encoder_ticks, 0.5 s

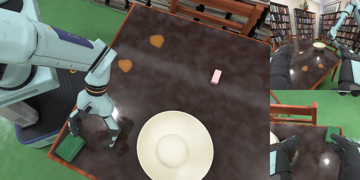R joints 40 15 18 139 131 -75 102, 262 -501 850, -37 -46 -81, -73 68 -5, 99, tips 0 -62 177, 15 60 178, -15 60 178. L joints 6 23 -7 120 46 91 -75, 515 63 1088, 11 -99 -7, -99 -12 11, 152, tips 0 92 177, 15 -91 178, -15 -91 178. Torso joints 437. Camera 373 -705 1586, 9 38 -92, 93 -35 -6
2500,2221,2257,3629,3542,1196,3212,99,0,-62,177,15,60,178,-15,60,178,2115,2305,1974,3419,2572,3079,1196,152,0,92,177,15,-91,178,-15,-91,178,437

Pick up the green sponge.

2445,2364,2189,3622,3667,1063,3382,93,0,-58,177,15,56,178,-15,56,178,2115,2305,1974,3418,2571,3080,1195,152,0,92,177,15,-91,178,-15,-91,178,437
